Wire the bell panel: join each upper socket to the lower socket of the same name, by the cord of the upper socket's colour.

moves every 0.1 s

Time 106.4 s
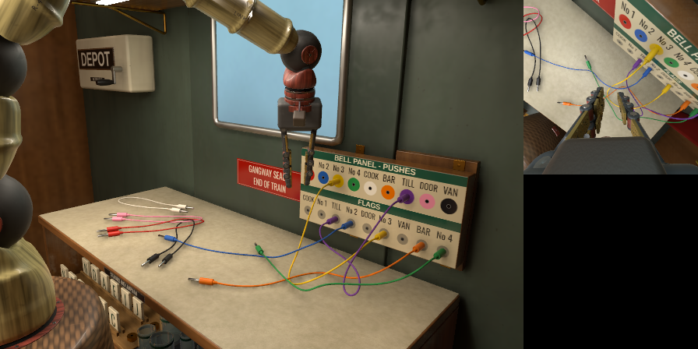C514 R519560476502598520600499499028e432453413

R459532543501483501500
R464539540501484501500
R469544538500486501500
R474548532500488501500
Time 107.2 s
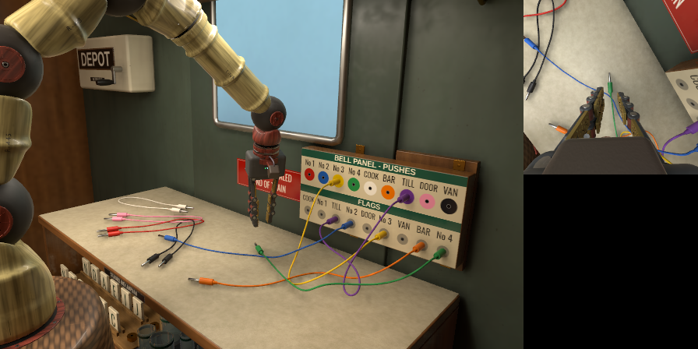C514 R500594499494598519596500528028e438463430

R498521501501499500500
R499513500
R499505499
R500501499
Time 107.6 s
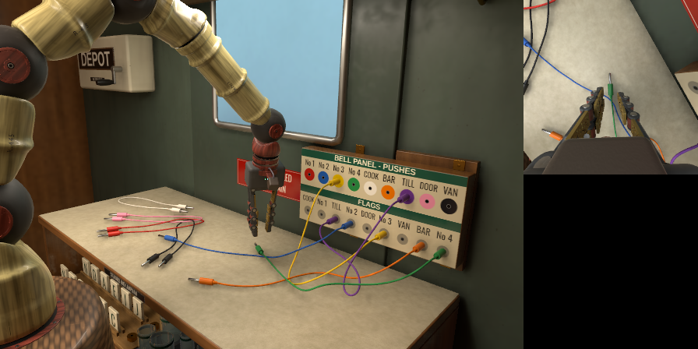C514 R500599499494598520596500528028e440466432

R500499499
hold
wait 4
R500498497
hold
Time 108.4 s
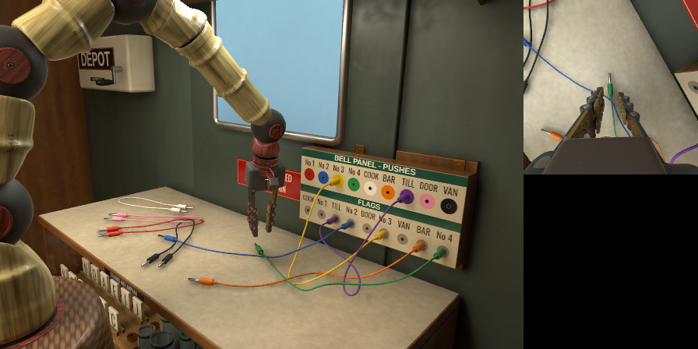C514 R500599499494598520596500528028e440466432

hold
hold
R499501505500501500500
R497505511500503500500
R495510517500504500500
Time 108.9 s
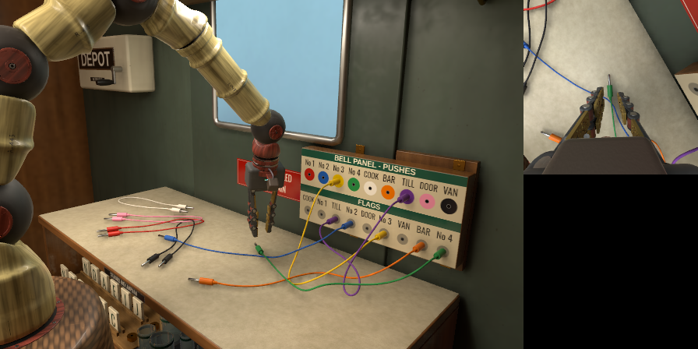C514 R500601501495598520596500527028e441467433

R495513518500504500500
R496521511
R498527503
R500527495
